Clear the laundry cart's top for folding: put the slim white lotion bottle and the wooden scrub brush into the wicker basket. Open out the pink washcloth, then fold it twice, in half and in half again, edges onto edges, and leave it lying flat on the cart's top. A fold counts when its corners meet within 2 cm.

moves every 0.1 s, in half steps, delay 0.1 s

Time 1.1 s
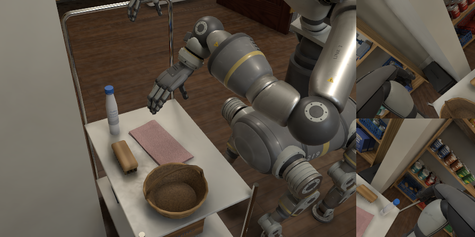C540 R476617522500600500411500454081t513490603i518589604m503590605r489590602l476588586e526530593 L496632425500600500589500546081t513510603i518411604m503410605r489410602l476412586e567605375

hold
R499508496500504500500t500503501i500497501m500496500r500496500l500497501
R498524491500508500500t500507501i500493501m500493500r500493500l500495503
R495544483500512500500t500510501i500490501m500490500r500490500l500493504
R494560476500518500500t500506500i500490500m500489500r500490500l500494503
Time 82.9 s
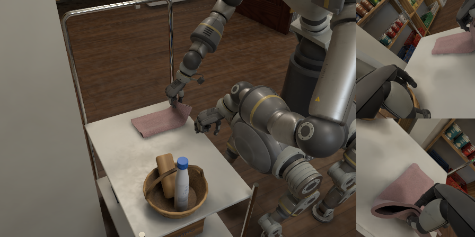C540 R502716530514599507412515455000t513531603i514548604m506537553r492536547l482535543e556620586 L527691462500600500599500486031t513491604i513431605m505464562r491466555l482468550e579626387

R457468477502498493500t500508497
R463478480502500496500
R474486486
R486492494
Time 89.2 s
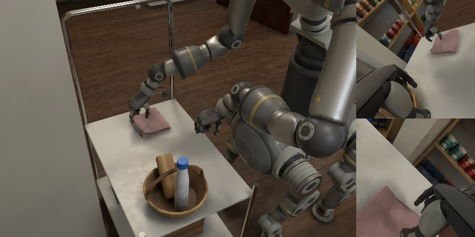C540 R466720512503600502413503451032t513509604i513570605m506536562r492534555l482533550e553645544 L527691462500600500599500486031t513491604i513431605m505464562r491466555l482468550e579626387

R500480500
R501460499t500499500i500501500
R513450496500502500500t500495500i500505500
R529454490499502501500t500493500i500507500e539498513
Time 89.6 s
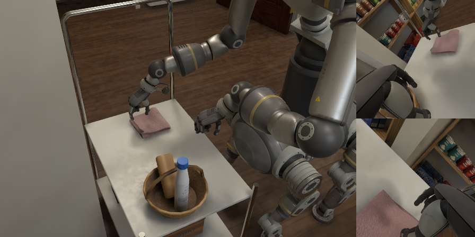C540 R466716512503600502413503451032t513509604i513570605m506536562r492534555l482533550e554645544 L527691462500600500599500486031t513491604i513431605m505464562r491466555l482468550e579626387

R545474483497502503500e546496517
R555496480497504503500t500496500e547494516
R553506481499504501500e540494514
R542506483499504501500e529492514
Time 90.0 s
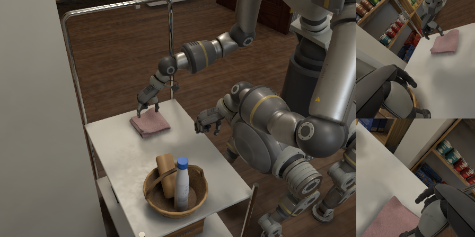C540 R476710508501600500412501453042t512502604i513577605m506536562r492534555l482533550e563644548 L527691462500600500599500486031t513491604i513431605m505464562r491466555l482468550e579626387

R523506490499502501500e515496511
R507502496
hold
hold
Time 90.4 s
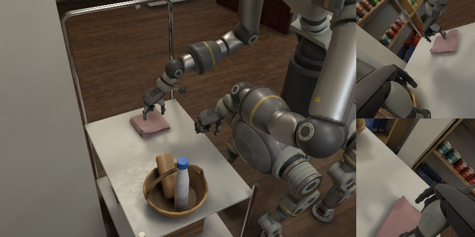C540 R480711506500600500411500454043t513501604i513577605m506536562r492534555l482533550e568643550 L527691462500600500599500486031t513491604i513431605m505464562r491466555l482468550e579626387

R501516501
R501536501
R500544500
R500544500
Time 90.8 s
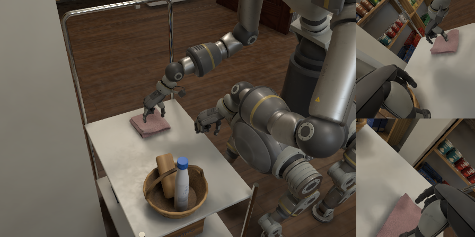C540 R480715507500600500411500454043t513501604i513577605m506536562r492534555l482533550e567644549 L527691462500600500599500486031t513491604i513431605m505464562r491466555l482468550e579626386

R500538500
R500530500
R500518500
hold
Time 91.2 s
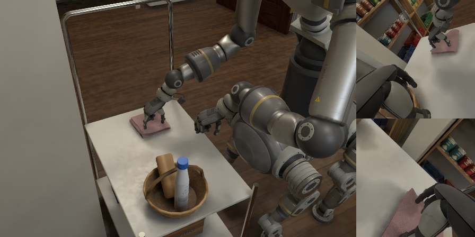C540 R480723507500600500411500454043t512501604i513577605m506536562r492534555l482533550e564644547 L527691462500600500599500486031t513491604i513431605m505464562r491466555l482468550e579626386

hold
hold
R501488501
R503474500
R504462502
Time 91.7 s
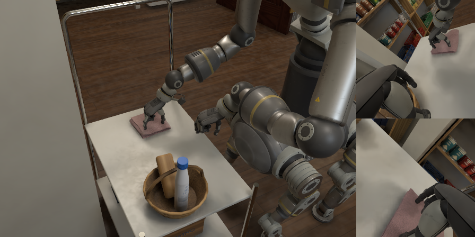C540 R480723507500600500411500454043t512501604i513577605m506536562r492534555l482533550e564644547 L527691462500600500599500486031t513491604i513431605m505464562r491466555l482468550e579626386

R506458503
R503460503
R501470501
R500484500
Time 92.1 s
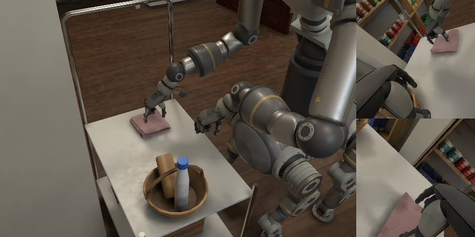C540 R481714507500600500411500454043t512501604i513577605m506536562r492534555l482533550e567643550 L527691462500600500599500486031t513491604i513431605m505464562r491466555l482468550e579626386

hold
hold
R508490503
R518478508
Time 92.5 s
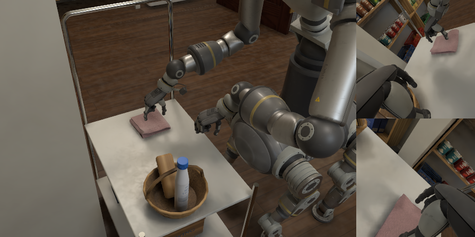C540 R481712507500600500411500454043t512501604i513577605m506536562r492534555l482533550e568643550 L527691462500600500599500486031t513491604i513431605m505464562r491466555l482468550e579626386

R529464511
R535452514
R543442517
R549438520
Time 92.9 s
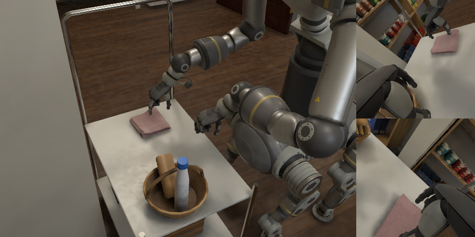C540 R487704509500600500411500454043t512501604i513577605m506536562r492534555l482533550e575641554 L527691462500600500599500486031t513491604i513431605m505464562r491466555l482468550e579626386

R547442519
R540450514
R529462511
R519472509
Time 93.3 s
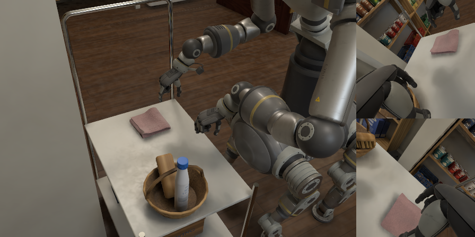C540 R496692513500600500411500454043t512501604i513577605m506536562r492534555l482533550e585635560 L527691462500600500599500486031t513491604i513431605m505464562r491466555l482468550e579626386

R510486505
R504496502
hold
hold
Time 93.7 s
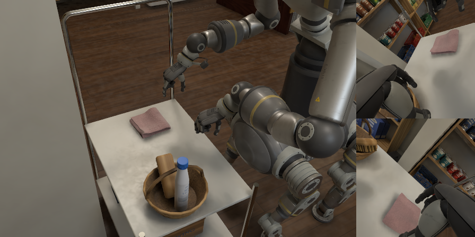C540 R499688515500600500411500454043t512501604i513577605m506536562r492534555l482533550e588633562 L527691462500600500599500486031t513491604i513431605m505464562r491466555l482468550e579626386

hold
hold
hold
hold
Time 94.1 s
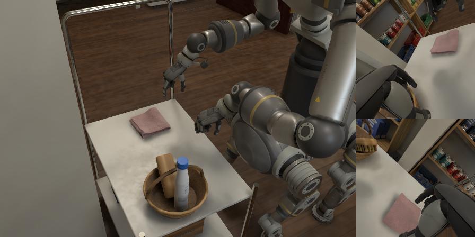C540 R499688515500600500411500454043t512501604i513577605m506536562r492534555l482533550e588633562 L527691462500600500599500486031t513491604i513431605m505464562r491466555l482468550e579626386

hold
hold
hold
hold
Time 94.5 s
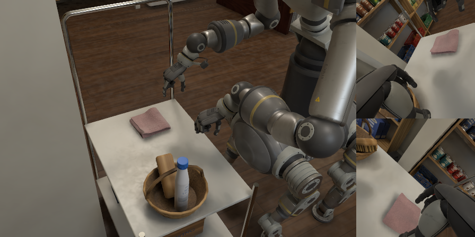C540 R499688515500600500411500454043t512501604i513577605m506536562r492534555l482533550e588633562 L527691462500600500599500486031t513491604i513431605m505464562r491466555l482468550e579626386

done
